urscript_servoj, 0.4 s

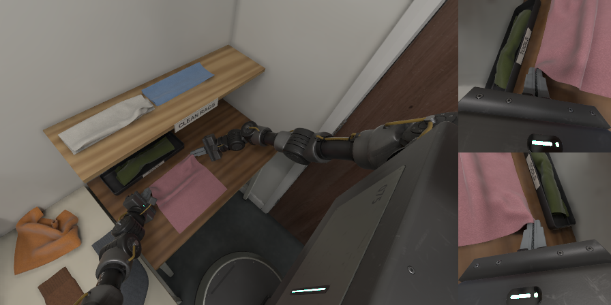R joints 30 17 -22 37 -42 7 -52, 638 -199 34, 58 63 -51, 72 -10 69, 2. L joints 41 17 -87 52 4 5 1, 624 58 34, 58 -64 -51, -72 -10 -69, 2. Torso joints 910. Camera 224 172 868, 30 -49 -82, -73 -67 13
servoj([0.5270, 0.2908, -0.3801, 0.6391, -0.7371, 0.1194, -0.9154]) # right
rq_move(251) # right
servoj([0.7079, 0.2949, -1.5122, 0.9000, 0.0629, 0.0960, 0.0144]) # left
rq_move(251) # left
set_torso([0.910])

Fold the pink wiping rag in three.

servoj([0.5581, 0.2826, -0.3989, 0.5798, -0.7362, 0.1473, -0.9265]) # right
rq_move(254) # right
servoj([0.7180, 0.2734, -1.5090, 0.8499, 0.0531, 0.1238, 0.0187]) # left
rq_move(255) # left
